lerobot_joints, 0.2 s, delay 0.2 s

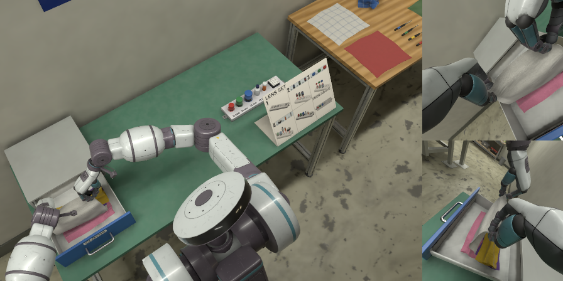R joints 98 9 -77 86 83 -64 -16, 657 276 200, 0 0 -100, 2 100 0, 0, tips 24 55 150, 30 74 153, 7 56 152. L joints 105 82 -86 119 55 -63 34, 651 469 211, 0 25 -97, -99 10 2, 0, tips 18 -49 154, 32 -62 155, 6 -62 155. Torso joints 474. Base. Camera -260 201 1742, 46 -27 -85, -57 -82 -5
{"right_j1.pos": 98.2, "right_j2.pos": 8.9, "right_j3.pos": -76.6, "right_j4.pos": 86.4, "right_j5.pos": 83.5, "right_j6.pos": -63.8, "right_j7.pos": -16.0, "right_grip.pos": 0, "right_thumb_x.pos": 23.9, "right_thumb_y.pos": 55.3, "right_thumb_z.pos": 149.8, "right_index_x.pos": 29.9, "right_index_y.pos": 73.7, "right_index_z.pos": 152.9, "right_middle_x.pos": 6.7, "right_middle_y.pos": 55.6, "right_middle_z.pos": 151.9, "left_j1.pos": 105.1, "left_j2.pos": 82.2, "left_j3.pos": -86.4, "left_j4.pos": 118.6, "left_j5.pos": 55.2, "left_j6.pos": -63.0, "left_j7.pos": 34.4, "left_grip.pos": 0, "left_thumb_x.pos": 18.4, "left_thumb_y.pos": -49.4, "left_thumb_z.pos": 153.6, "left_index_x.pos": 31.5, "left_index_y.pos": -61.7, "left_index_z.pos": 154.6, "left_middle_x.pos": 6.1, "left_middle_y.pos": -62.4, "left_middle_z.pos": 155.1, "t1.pos": 473.7, "forward.pos": 0.0, "left.pos": 0.0, "turn_left.pos": 0.0}

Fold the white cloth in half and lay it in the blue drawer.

{"right_j1.pos": 97.2, "right_j2.pos": 9.4, "right_j3.pos": -77.2, "right_j4.pos": 87.9, "right_j5.pos": 82.2, "right_j6.pos": -63.1, "right_j7.pos": -15.0, "right_grip.pos": 0, "right_thumb_x.pos": 23.4, "right_thumb_y.pos": 60.6, "right_thumb_z.pos": 147.8, "right_index_x.pos": 29.6, "right_index_y.pos": 68.1, "right_index_z.pos": 151.0, "right_middle_x.pos": 6.8, "right_middle_y.pos": 54.4, "right_middle_z.pos": 151.2, "left_j1.pos": 103.7, "left_j2.pos": 83.1, "left_j3.pos": -86.9, "left_j4.pos": 119.5, "left_j5.pos": 53.7, "left_j6.pos": -61.8, "left_j7.pos": 35.4, "left_grip.pos": 0, "left_thumb_x.pos": 23.6, "left_thumb_y.pos": -71.5, "left_thumb_z.pos": 145.7, "left_index_x.pos": 29.1, "left_index_y.pos": -47.4, "left_index_z.pos": 148.5, "left_middle_x.pos": 6.7, "left_middle_y.pos": -55.6, "left_middle_z.pos": 151.9, "t1.pos": 473.7, "forward.pos": 0.0, "left.pos": -0.1, "turn_left.pos": 0.0}
